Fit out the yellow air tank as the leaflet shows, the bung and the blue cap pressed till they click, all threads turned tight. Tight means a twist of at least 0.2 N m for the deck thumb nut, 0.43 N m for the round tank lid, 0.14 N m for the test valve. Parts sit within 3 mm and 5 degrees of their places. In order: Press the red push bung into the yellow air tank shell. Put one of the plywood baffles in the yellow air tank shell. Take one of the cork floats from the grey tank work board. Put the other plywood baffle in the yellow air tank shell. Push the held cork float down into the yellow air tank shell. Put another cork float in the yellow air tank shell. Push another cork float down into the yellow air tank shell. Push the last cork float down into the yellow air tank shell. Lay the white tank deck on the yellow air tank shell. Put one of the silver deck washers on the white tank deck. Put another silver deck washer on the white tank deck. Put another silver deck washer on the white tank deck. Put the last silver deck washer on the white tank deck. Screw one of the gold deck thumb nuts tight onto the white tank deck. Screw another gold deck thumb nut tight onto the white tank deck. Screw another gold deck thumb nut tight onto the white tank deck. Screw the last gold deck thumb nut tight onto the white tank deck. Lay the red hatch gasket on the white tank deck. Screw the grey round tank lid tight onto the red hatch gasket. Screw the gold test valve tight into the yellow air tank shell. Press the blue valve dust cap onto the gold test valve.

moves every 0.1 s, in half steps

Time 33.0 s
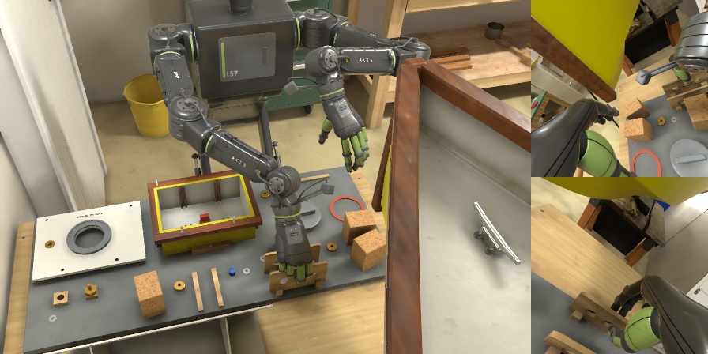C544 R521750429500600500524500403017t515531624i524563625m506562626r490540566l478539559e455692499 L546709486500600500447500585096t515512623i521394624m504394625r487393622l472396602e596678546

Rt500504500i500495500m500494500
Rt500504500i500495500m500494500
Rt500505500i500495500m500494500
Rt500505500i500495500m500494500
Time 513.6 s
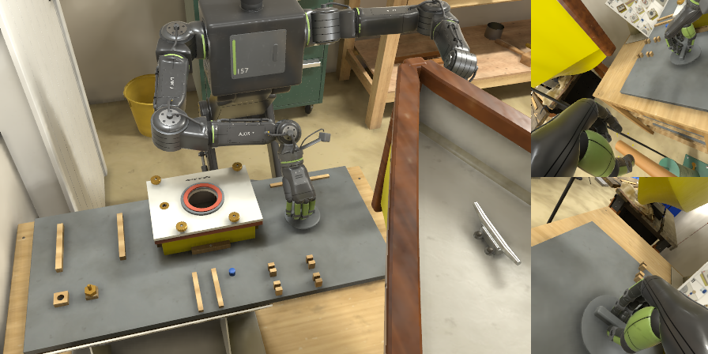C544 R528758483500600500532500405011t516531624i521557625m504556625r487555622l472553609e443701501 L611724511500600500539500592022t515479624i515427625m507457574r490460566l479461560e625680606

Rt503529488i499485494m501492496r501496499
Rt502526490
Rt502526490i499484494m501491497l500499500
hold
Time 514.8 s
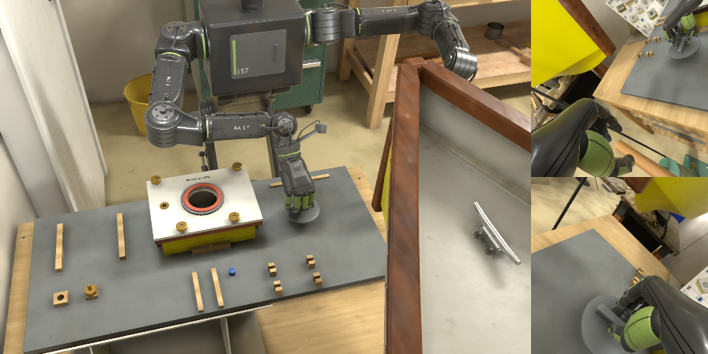C544 R526750483500600500540500408008t517533624i521557626m504555625r488554621l472553609e439696500 L611724511500600500539500592022t515479624i515427625m507457574r490460566l479461560e625681606

R471416501500442500500
R458416500500436500500
R446424499500432500500
R429442496500432500500
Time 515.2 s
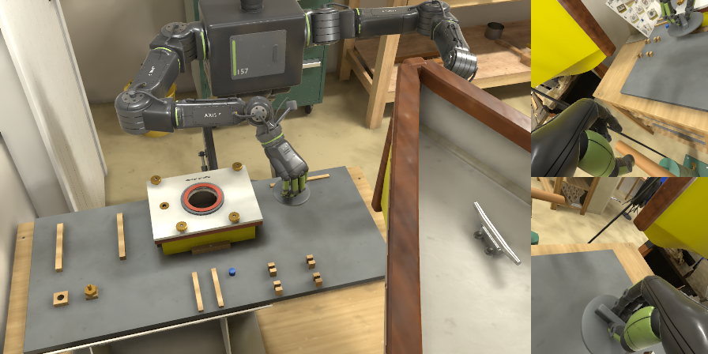C544 R518733482500600500577500436008t517533624i522557626m504555625r487554621l472553609e422687501 L611724511500600500539500592022t515479624i515427625m507457574r490460566l479461560e625681606

R415460493502432499500t500526490r500497499
R406478495502432499500
R404492496500432500500
R403500494501432502500e448516527
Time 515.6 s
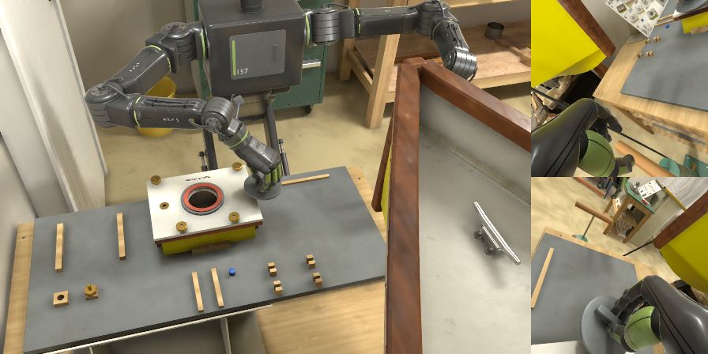C544 R501728481500600499597500476008t516533624i522557626m504555625r487554621l472553609e404689508 L611724511500600500539500592022t515479624i515427625m507457574r490460566l479461560e625681606

R403500494503432500500e463512521
R402500495503432500500
R404500496501434502500
R412500496501440502500
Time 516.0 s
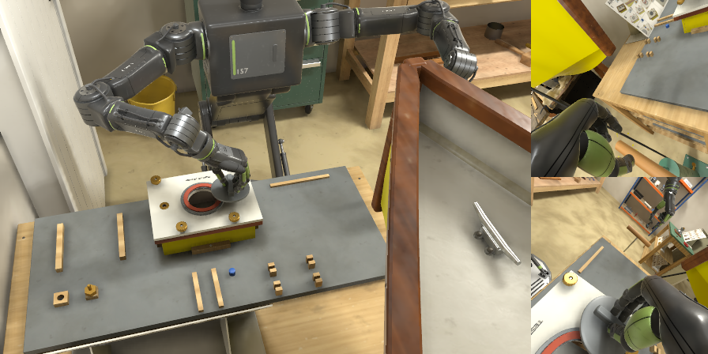C544 R478727479500600499595500532008t516533624i522557626m504555625r487553621l472553609e397691512 L611724511500600500539500592022t515479624i515427625m507457574r490460566l479461560e625681606

R426502498501448502500
R443502498501460502500
R454500498502474503500
R463500499502486503500
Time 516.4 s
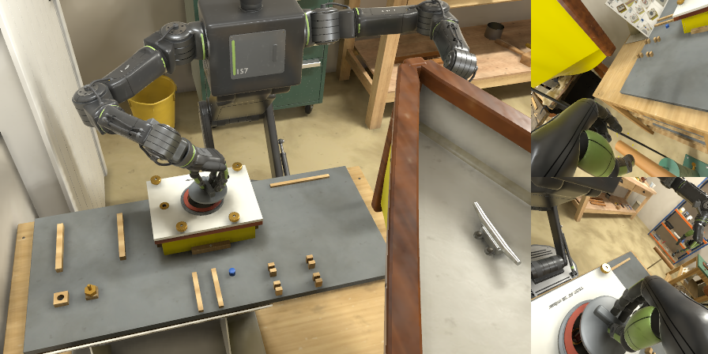C544 R465728478500600500581500558008t516533624i522557626m504555625r487553621l472553609e396692513 L611724511500600500539500592022t515479624i515427625m507457574r490460566l479461560e625681606

R470500502
R481500501
hold
R498498501
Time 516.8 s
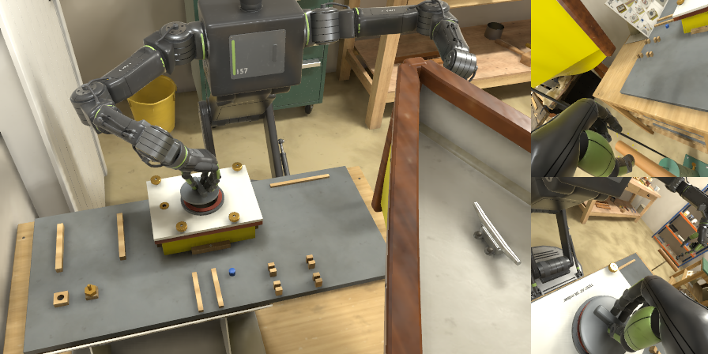C544 R461728478500600500580500560008t516533624i522557626m504555625r487553621l472553609e395692513 L611724511500600500539500592022t515479624i515427625m507457574r490460566l479461560e625681607

R500498503t499526489r501497499
Re497490502
Re495480503
Re496470501
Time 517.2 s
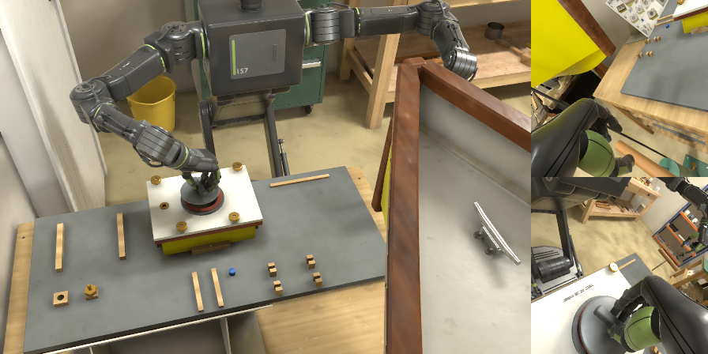C544 R462728478499600500580500560008t516533624i522557626m504555625r488554622l472553609e395690514 L611724511500600500539500592022t515479624i515427625m507457574r490460566l479461560e625680607

Re497464502 Le500504500
Re496464505
Re500462503 Le499494496
Re503464500
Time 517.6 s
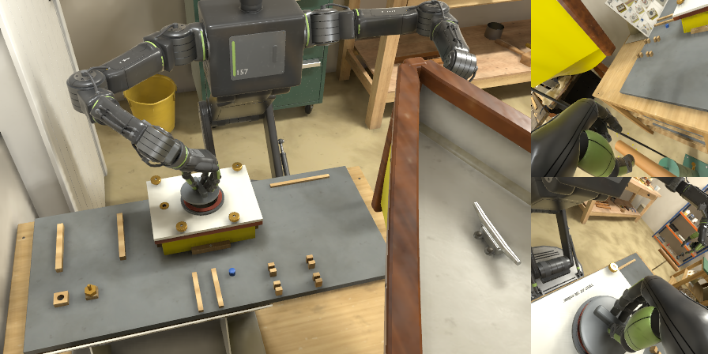C544 R461728479499600500580500560008t516533624i522557626m504555625r488554622l472553609e394682514 L611724511500600500539500592022t515479624i515427625m507457574r490460566l479461560e625681606

Re502462503
Re504468502
hold
hold
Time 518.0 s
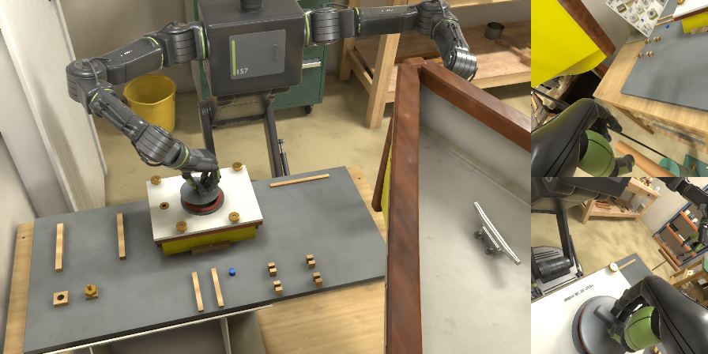C544 R462728478500600500580500560008t516533624i522557626m504555625r488554622l472553609e394676515 L611724511500600500539500592022t515479624i515427625m507457574r490460566l479461560e625680607

hold
hold
R498498501500488500500
R498498501500474500500i498483492m500493497
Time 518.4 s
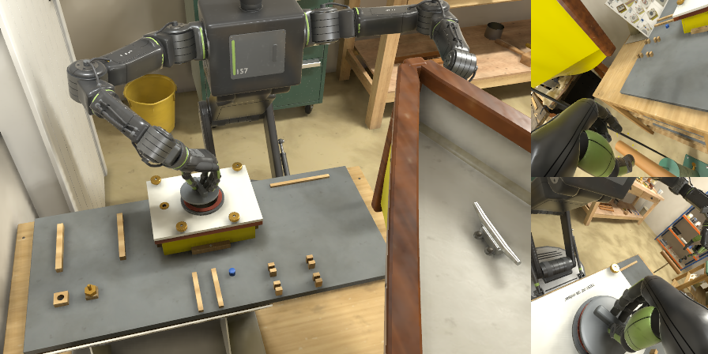C544 R461728478500600500576500565008t516533624i522557626m504555625r488554622l472553609e395676514 L611724511500600500539500592022t515479624i515427625m507457574r490460566l479461560e625680607

R498498501500458500500
R498498501500448500500e542494476
R500498503500446500500
R500496503498452501500
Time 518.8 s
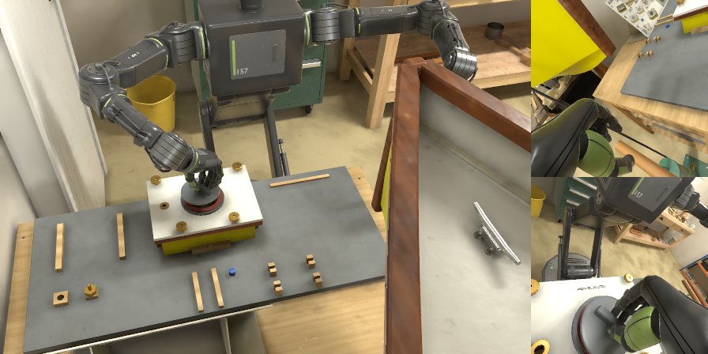C544 R462728478500600500547500588008t515533624i520557625m504555625r488554622l472553609e403676509 L611724511500600500539500592022t515479624i515427625m507457574r490460566l479461560e625680607

R498498501498462501500
R498498501500474500500
hold
R497498502500496500500
